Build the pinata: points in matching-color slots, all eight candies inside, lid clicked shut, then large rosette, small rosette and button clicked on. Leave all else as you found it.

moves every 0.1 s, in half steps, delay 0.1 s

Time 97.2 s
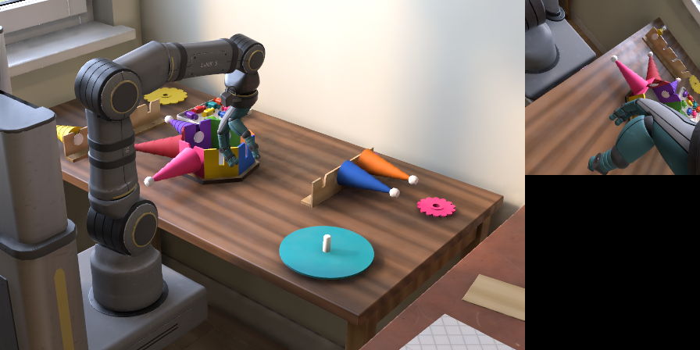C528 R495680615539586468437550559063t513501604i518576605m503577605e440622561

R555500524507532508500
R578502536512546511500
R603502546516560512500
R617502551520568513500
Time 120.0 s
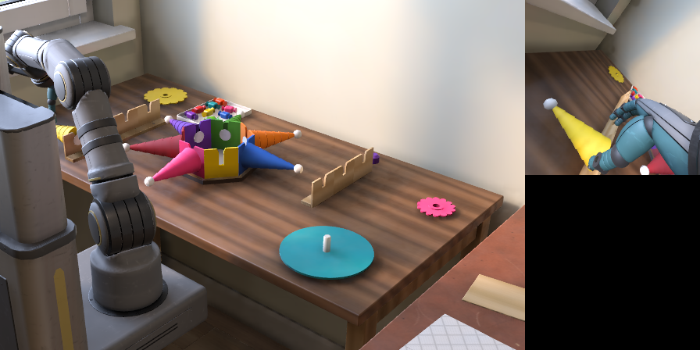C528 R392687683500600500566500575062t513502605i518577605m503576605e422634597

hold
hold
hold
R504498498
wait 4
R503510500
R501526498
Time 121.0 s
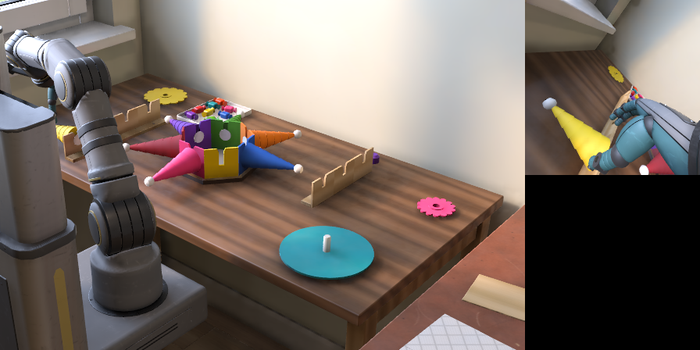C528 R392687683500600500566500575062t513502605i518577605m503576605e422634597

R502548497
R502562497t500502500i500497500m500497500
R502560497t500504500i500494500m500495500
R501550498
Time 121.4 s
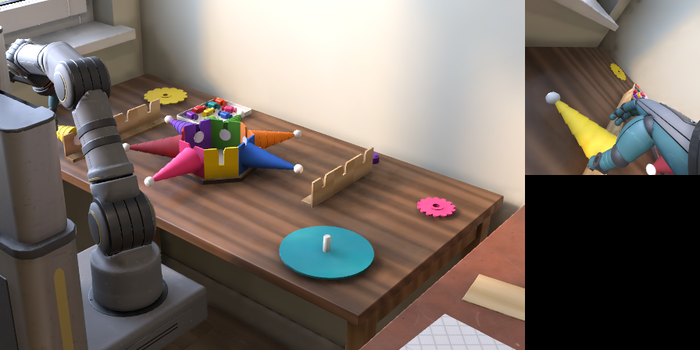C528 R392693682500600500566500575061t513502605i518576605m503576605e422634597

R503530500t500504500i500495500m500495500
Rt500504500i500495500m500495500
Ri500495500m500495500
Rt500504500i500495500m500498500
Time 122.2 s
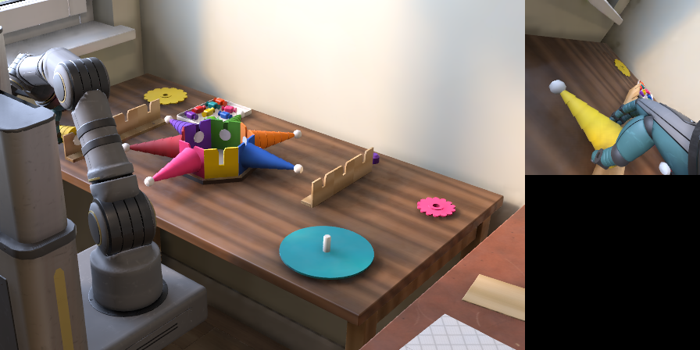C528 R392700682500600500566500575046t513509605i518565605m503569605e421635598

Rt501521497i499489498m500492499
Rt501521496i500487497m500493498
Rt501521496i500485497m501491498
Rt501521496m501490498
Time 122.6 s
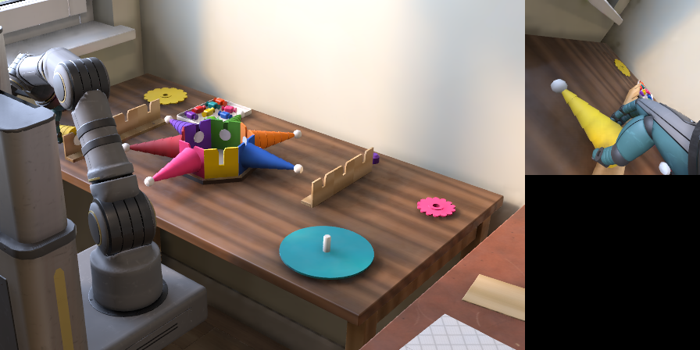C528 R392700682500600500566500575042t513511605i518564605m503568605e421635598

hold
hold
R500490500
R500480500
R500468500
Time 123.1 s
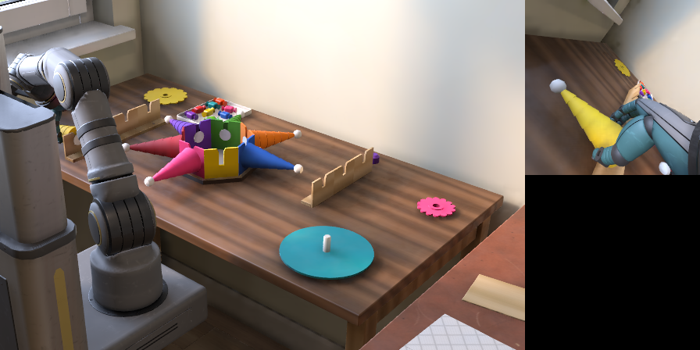C528 R392700682500600500566500575041t513511605i518563605m504567605e421635598

R500462500
R501456498
R503452500
R506434499
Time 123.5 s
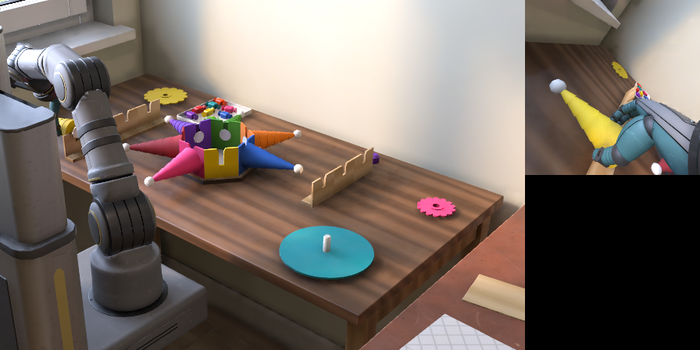C528 R392694682500600500566500575041t513511605i518563605m504567605e422634597

R510420497499496502500
R523422490498484503500
R542438481494468505500
R566462472490452507500
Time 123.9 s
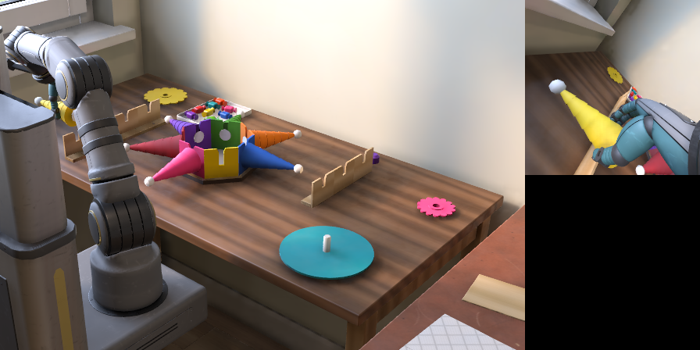C528 R393683682499600499564501577041t513511605i518563605m504567605e423632595

R582480464486438509500
R594492458482430507500
R597496455481428506500
R595498457482426504500
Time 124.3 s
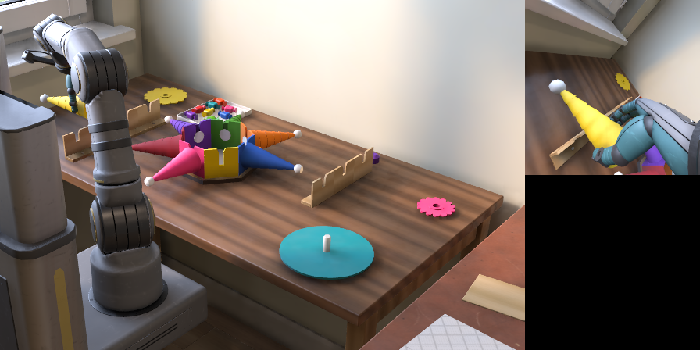C528 R402678677497600493542508590041t513511605i518563605m504567605e433626584

R595498457480426503500
R597498458480426500500
R595498457480426497500
R595498457480424497500
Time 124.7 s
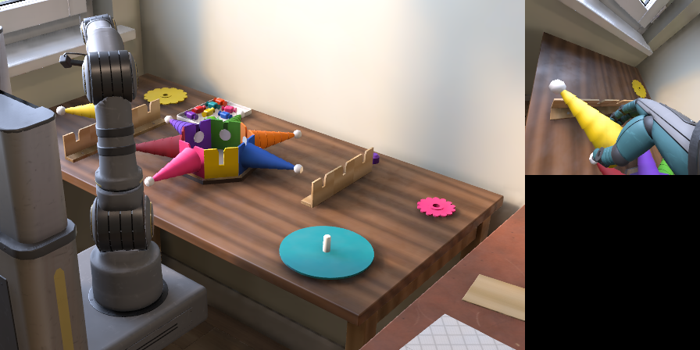C528 R420678669501598480497520598041t513511605i518563605m504567605e439623576

R594500456481424495500
R594500456480424493500
R592500454483424490500
R592500454482424487500
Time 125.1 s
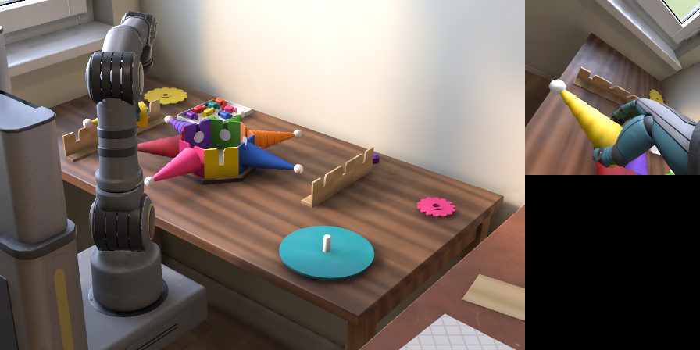C528 R435678661513595473459530586041t513511605i518563605m504567605e441623574

R593500453484426485500
R593500453485426484500
R595500451488426483500
R593500450489426482500t503522496m499492498
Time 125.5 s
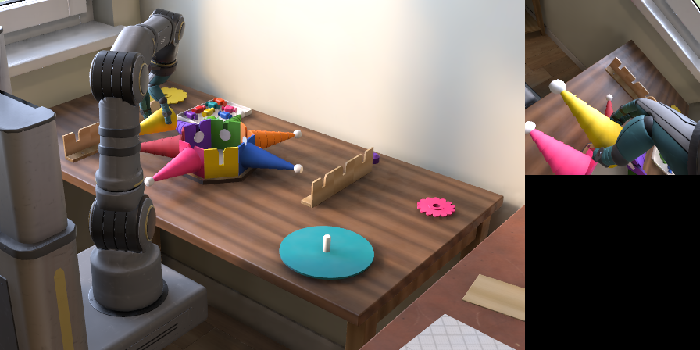C528 R448678655529592473433540563041t513511605i518563605m504567605e443623576

R593500450490426483500
R593500450492426481500
R593500450494426481500
R587504451496428479500
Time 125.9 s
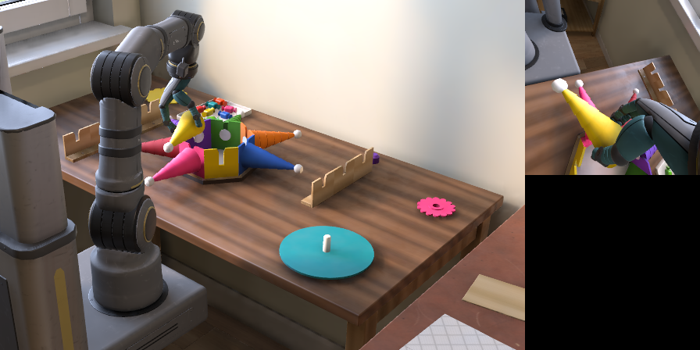C528 R466678646549586486417550524041t514511605i518563605m503566605e444623574

R582506454499434482500t500522496
R564512466499448484500
R547516475500464490500
R525516487500480493500
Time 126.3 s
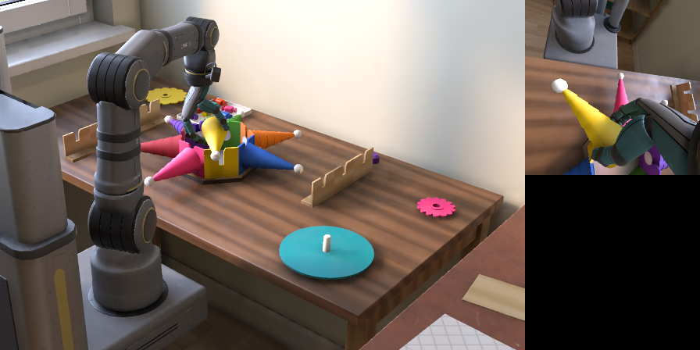C528 R480679639559581506420559492041t514511605i518563605m503566605e443622569

R513512492
hold
R503504500
hold
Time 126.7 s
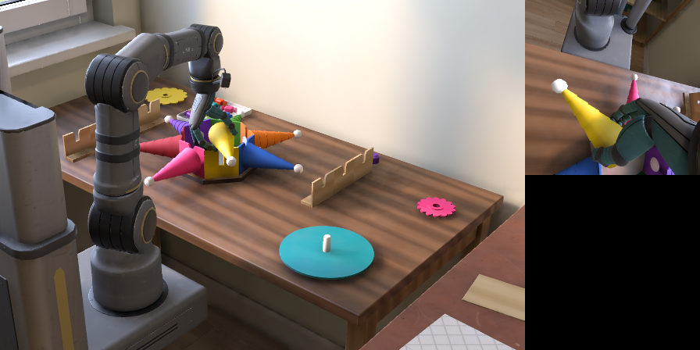C528 R483681637560579512423562485041t514511605i518563605m503566605e443622568

hold
hold
Rt499522496m501492499
hold
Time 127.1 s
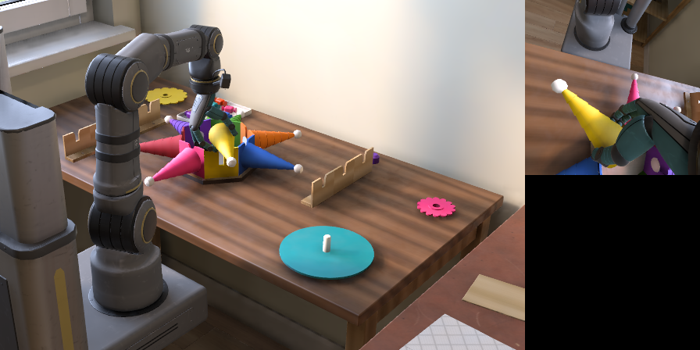C528 R483681637561579511423562485041t514511605i518563605m503566605e443622568

hold
R500500500
hold
hold
R502506501502500501500
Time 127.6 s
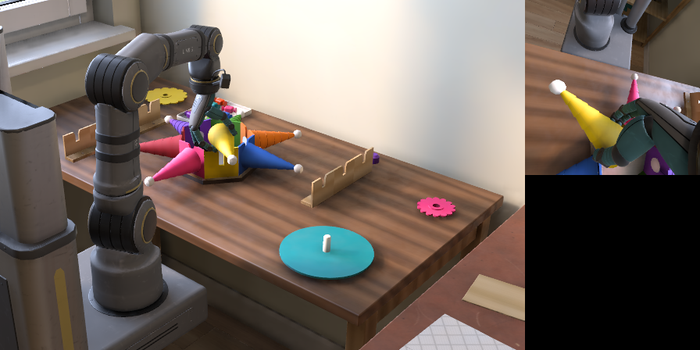C528 R483681637561579511423562486041t512511605i518563605m504567606e443622568

R502514501504502501500
R500522503506502502500
R499524504506502502500
R499528504504502501500t502521496
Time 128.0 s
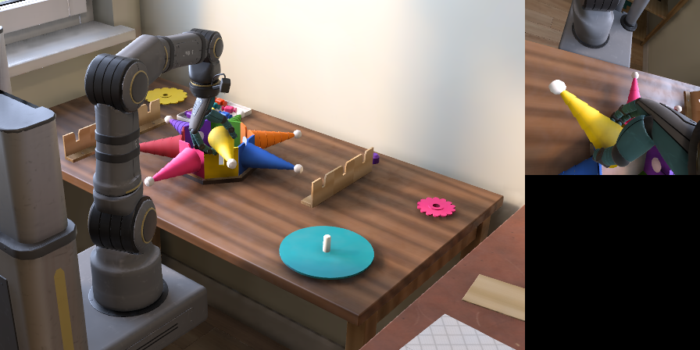C528 R483683638560579512422562487041t512511605i518563605m504567606e443622567

R499530504
R500534503
R502538501
R502546501
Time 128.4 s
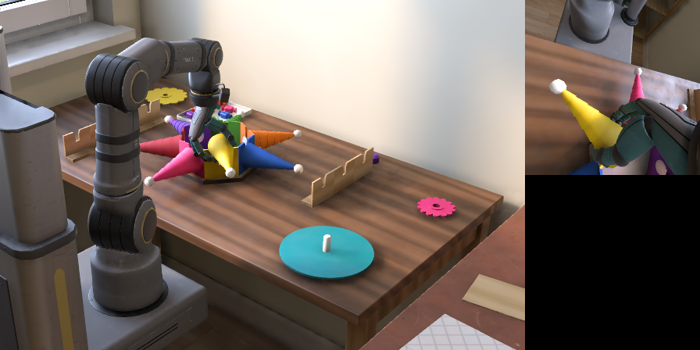C528 R483689638560579513422562489041t513511605i518563605m504567606e443622568

R501552498
R501550498
R501542498
R501526498
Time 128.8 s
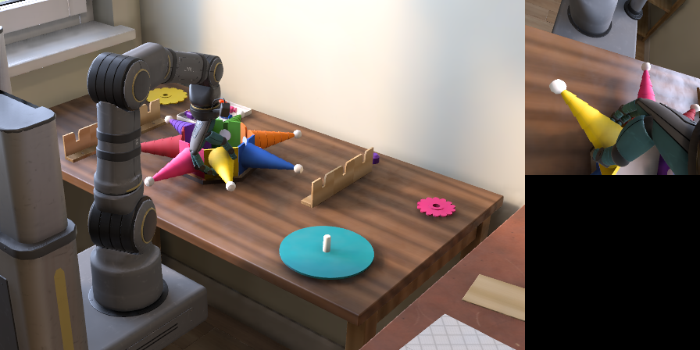C528 R483697638560579513422562489041t512511605i518563605m504567606e443622569

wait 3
Rt502517497i499490498m500494498
R500498500t501506500i500497500m500498500
Rt500499500i500501500m500501500
Rt500499500i500501500m500501500
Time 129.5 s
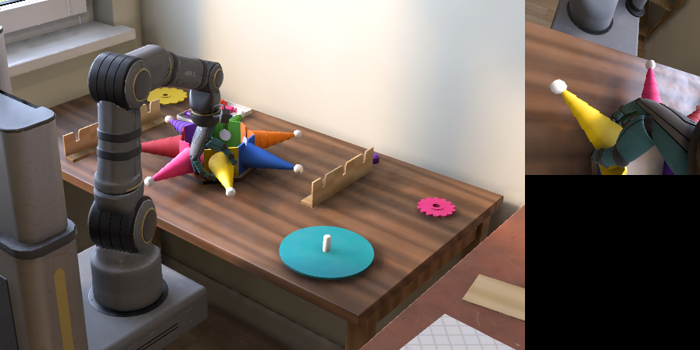C528 R482699638560579513422562489043t513510605i518563605m503567606e444622570

Rt500499500i500502500m500502500
Rt500499500i500502500m500502500
Rt500495500i500507500m500506500
Rt500492500i500511500m500508500
R497494498t500494500
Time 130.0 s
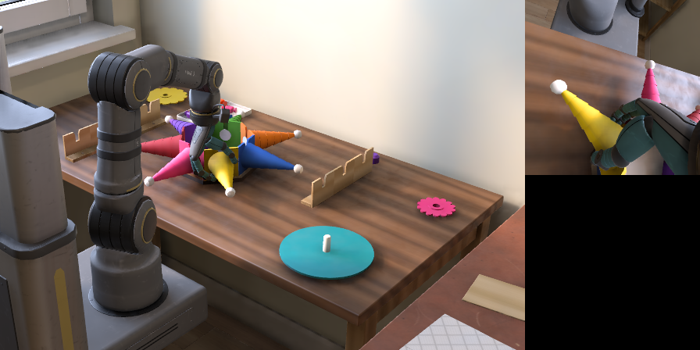C528 R482699638560579513422562489049t512507605i518567605m503570606e444622570

R486480495t500498500
R479456494
R476420495
R482404497
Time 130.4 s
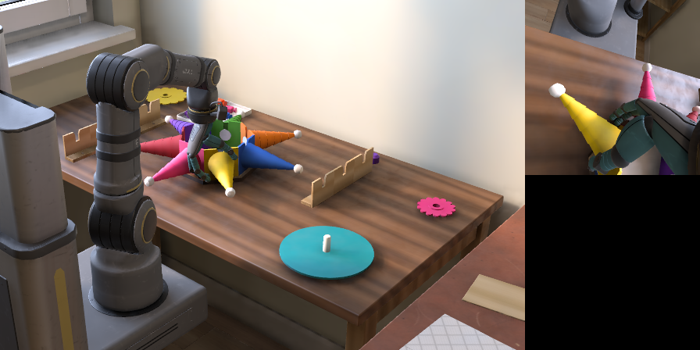C528 R481697638560579513422562489062t512502605i518576605m503577606e443622568

R490408497
R498434499
R500462500
hold
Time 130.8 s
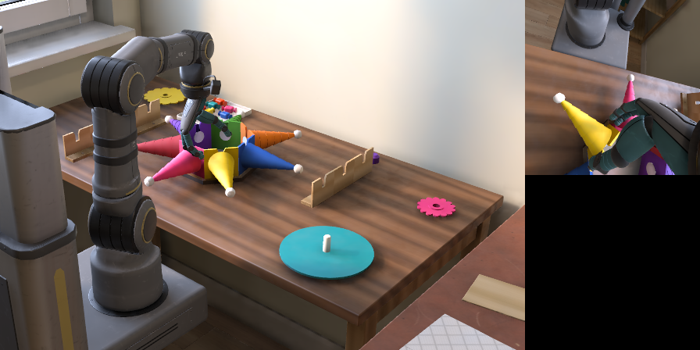C528 R478682637560579514422562489062t512502605i518576605m503577606e442622565

hold
hold
hold
B500502500
R503500500 B501509500
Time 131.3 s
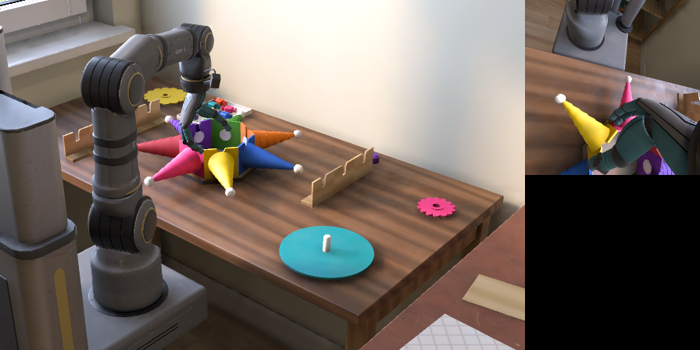C528 R478680637560579513422562489062t512502605i518576605m503577606e442622565

B502519500
B503531500
B503542500
B504551500
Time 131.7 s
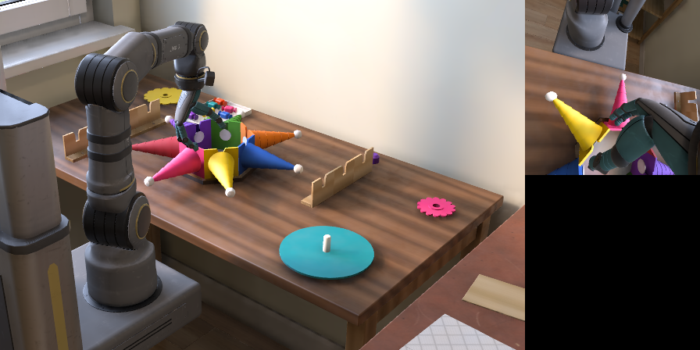C528 R475680641560579513422561489062t512502605i518576605m503577606e437622569

B505559500
B505565501
B506570501
B506573500
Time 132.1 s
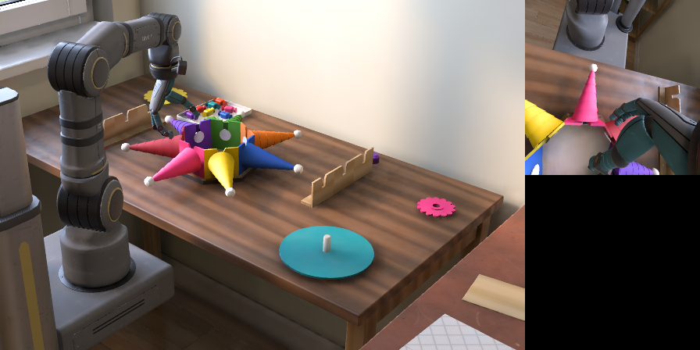C528 R458680658560579513422561489062t512502605i518576605m503577606e421622586

B506573500
B506571500
B506568500
B505563500
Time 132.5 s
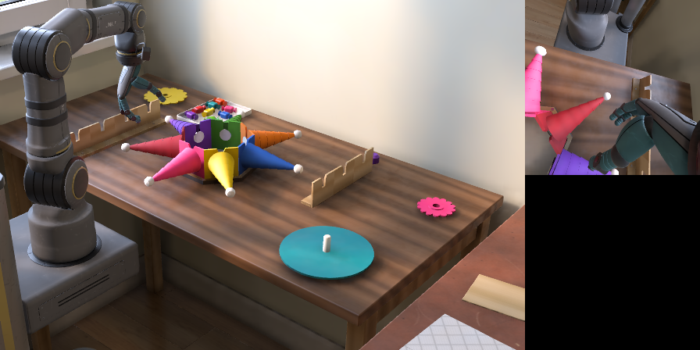C528 R437680679560579513422562489062t512502605i518576605m503577606e401622606

B504556500
B504547500
B503537500
B502526501
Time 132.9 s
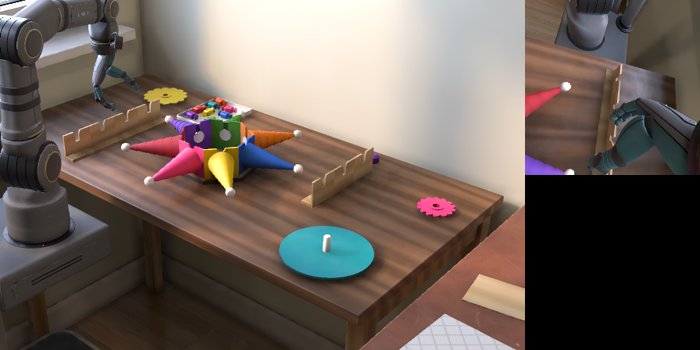C528 R421680696560579513422562489062t512502605i518576605m503577606e385622623

B501514500
hold
hold
hold
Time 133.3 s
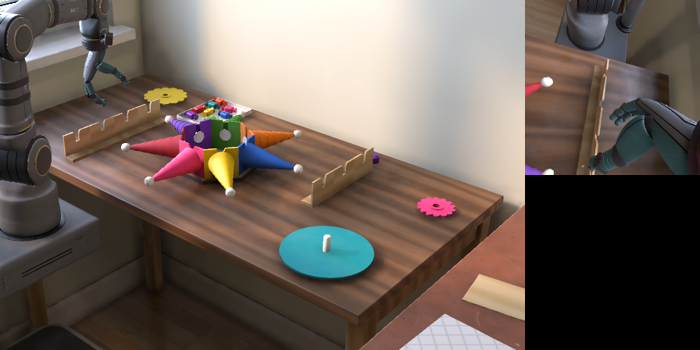C528 R416680701560579513422562489062t512502605i518576605m503577606e380622628

hold
R509502504500506503500t500501500i500497500m500497500
R521504509500516507500t500507500i500492500m500492500
R544508518499532514500t500511500i500488500m500488500
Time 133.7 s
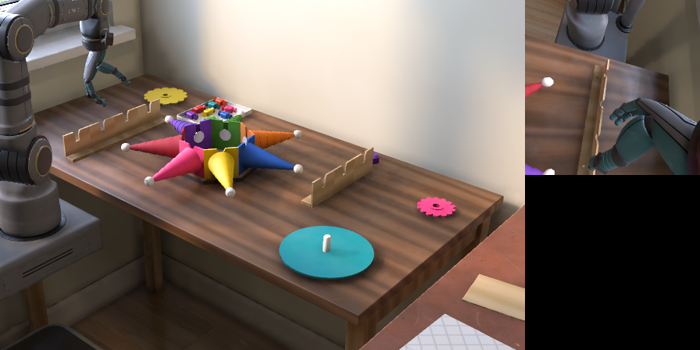C528 R416680701560579513422561489062t512502605i518576605m503576606e380622628

R562512527497546520500t500511500i500488500m500488500
R581516536499560524500t500510500i500489500m500488500
R590520541501568528500t500509500i500495500m500494500
R596522543505572529500t500500499m500498500
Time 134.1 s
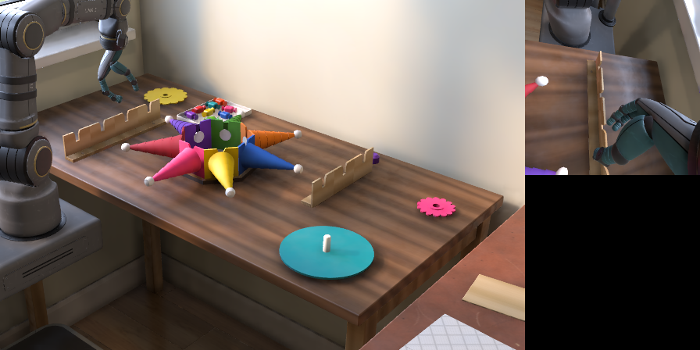C528 R423682704555583502417555503039t512512605i518563605m503564606e384623638

R599522542510572530500t501507499i499493499m500496499
R600522541513572530500t500503500i500498500m500498500
R599522538517572528500t501507499i500496499m500497499
R599522538518572526500t500500501i500502500m500501500
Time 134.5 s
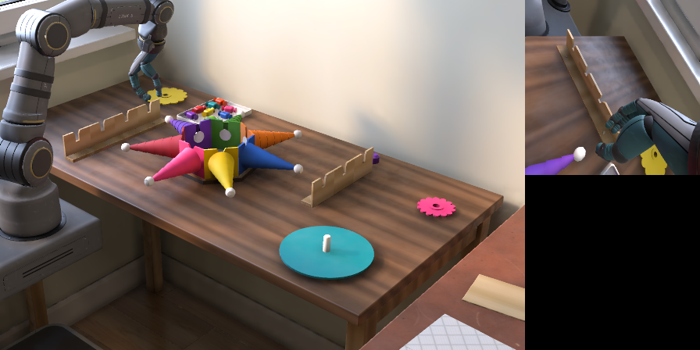C528 R437685710537592485417540538026t513519604i518557605m503558605e394628652

R599522538520574523500t500499500m500501500
R598522537523574523500
R596522535525574519500
R595520534528570516500
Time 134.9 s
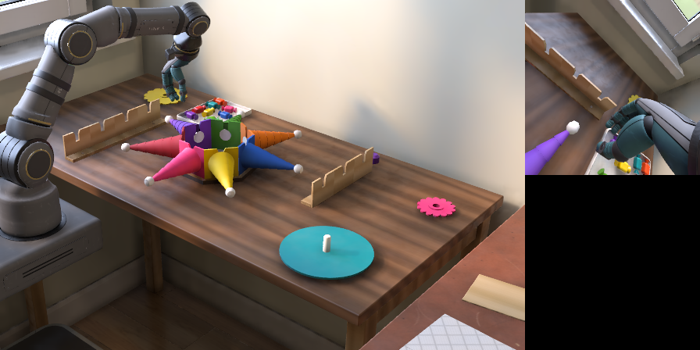C528 R455690717514598484439522576025t513520604i518558605m503558605e405636658

R589518532528566513500
R571516526523554510500
R553512520518542506500
R532508511512526501500
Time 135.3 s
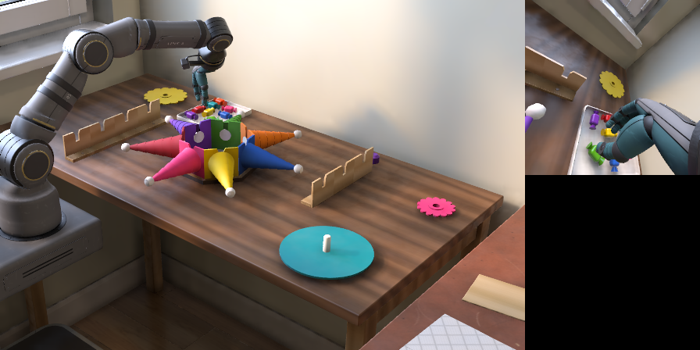C528 R469693723501600495470505595025t513520604i518558605m503558605e413641659

R518502506
hold
hold
hold
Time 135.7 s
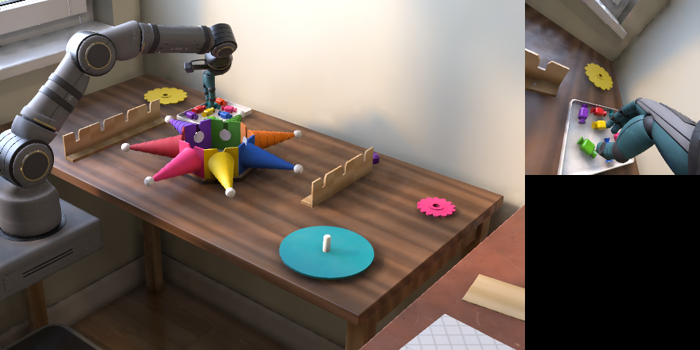C528 R473694724500600500481500598025t513520604i518558605m503558605e414641659

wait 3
R497498500
hold
hold
R500500500
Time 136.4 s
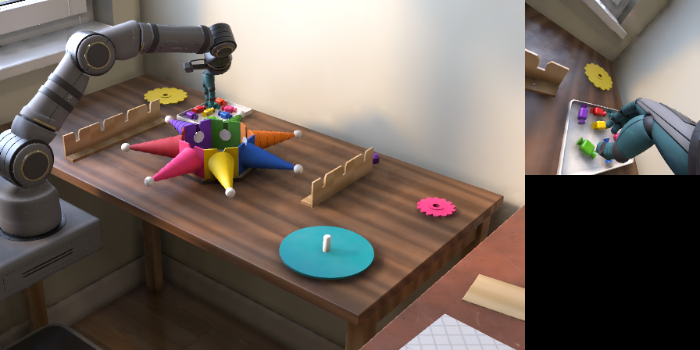C528 R472694724500600500481500598025t513520604i518558605m503558605e413641659

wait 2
R501510496502498501500
R500524490502496501500
R502544484502494501500
R502556481500492500500
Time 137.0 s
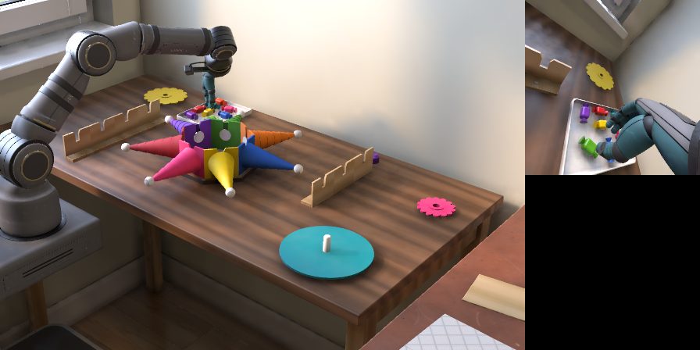C528 R472695724500600500480500598025t513520604i518558605m503558605e414641659

R501556486
R500546493t500503500i500498500m500497500
R500530497t500505500i500496500m500495500
Rm500495500
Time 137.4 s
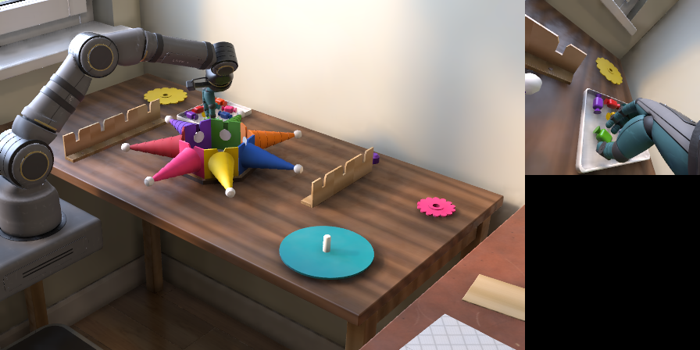C528 R472705722500600500477500597023t513521604i518557605m503557605e415642659

Rt500504500i500496500m500495500
Rt500504500i500496500m500495500
Rt500499500i500496500m500499500
Rt500502499i500499500m500499499
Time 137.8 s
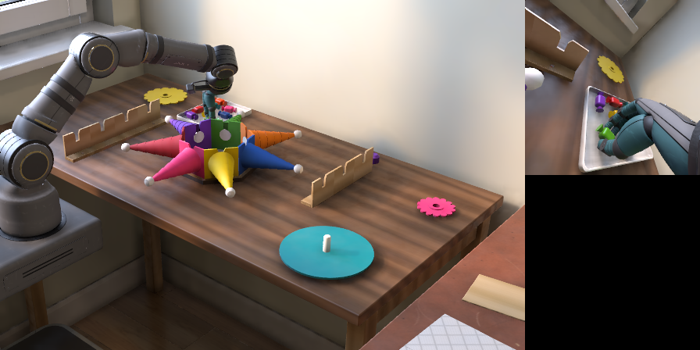C528 R472706722500600500477500597015t513524605i518553605m503552606e415642659

Rt500507498i500498499m500498499
Rt501512497i500496498m500497498
R500500500i500495498
Ri500494498m500496498
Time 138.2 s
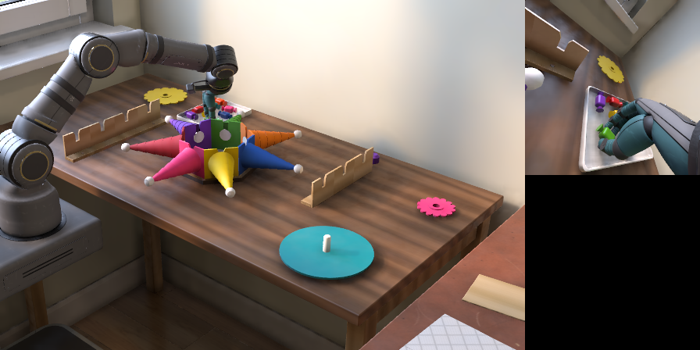C528 R472706721500600500477500597014t513526604i518553605m503552605e415642659

R500492500
R500478500
R500452487499504502500
R499422469497512500500
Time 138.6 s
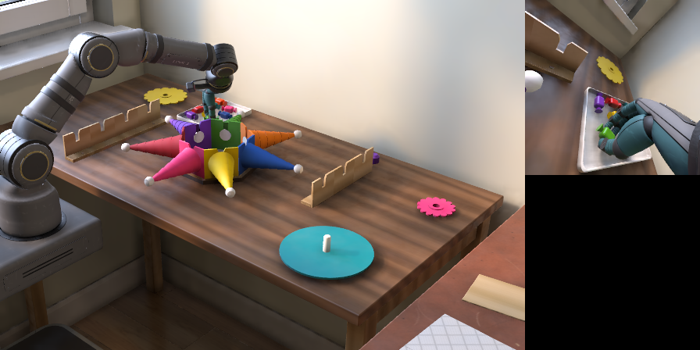C528 R472704721500600500477500597014t513526604i518552605m503552605e415642659

R498400440497520500500
R495392414496526499500
R494410385496526499500
R493438361496524499500
